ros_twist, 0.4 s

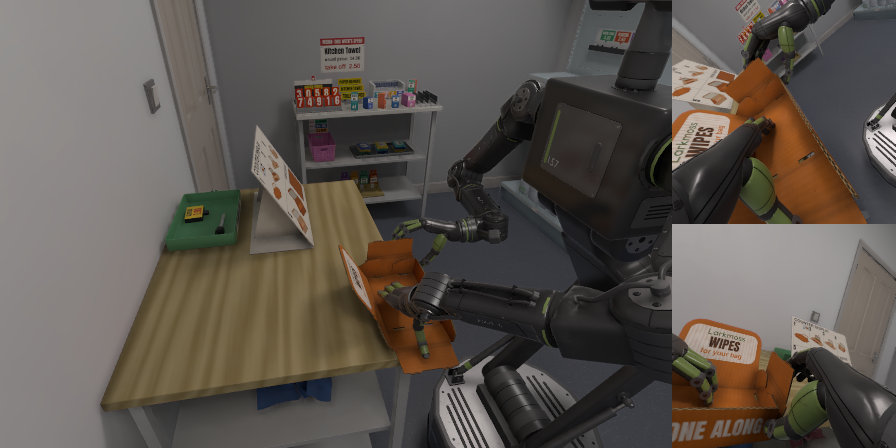R 376 -110 881, 73 10 -67, 64 -41 64, 71, tips 14 4 124, 21 90 125, 4 89 126, -13 90 122, -28 91 108. L 428 71 817, 1 -4 -100, -4 100 -4, 96, tips 15 37 105, 22 -130 107, 3 -128 109, -13 -131 104, -31 -125 83. Base. Camera 665 614 1433, -12 -84 -52, -99 16 -2

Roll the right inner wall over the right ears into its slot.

right_twist: {linear: {x: 0.004, y: 0.004, z: 0.003}, angular: {x: -0.04, y: 0.02, z: 0.07}}
right_gripper: {position: 0.070}
right_thumb: {thumb_x: 0.003, thumb_y: 0.002, thumb_z: -0.001}
right_index: {index_x: 0.000, index_y: 0.000, index_z: 0.000}
right_middle: {middle_x: 0.000, middle_y: 0.000, middle_z: 0.000}
right_ring: {ring_x: 0.000, ring_y: 0.000, ring_z: 0.000}
right_little: {little_x: 0.000, little_y: 0.000, little_z: 0.000}
left_twist: {linear: {x: 0.000, y: 0.000, z: 0.000}, angular: {x: 0.00, y: 0.00, z: 0.00}}
left_gripper: {position: 0.096}
left_thumb: {thumb_x: 0.008, thumb_y: 0.005, thumb_z: -0.003}
left_index: {index_x: -0.001, index_y: 0.006, index_z: 0.004}
left_middle: {middle_x: 0.001, middle_y: -0.022, middle_z: -0.011}
left_ring: {ring_x: 0.000, ring_y: 0.005, ring_z: 0.005}
left_little: {little_x: 0.003, little_y: 0.004, little_z: 0.004}
cmd_vel: {linear: {x: 0.000, y: 0.000}, angular: {z: 0.000}}
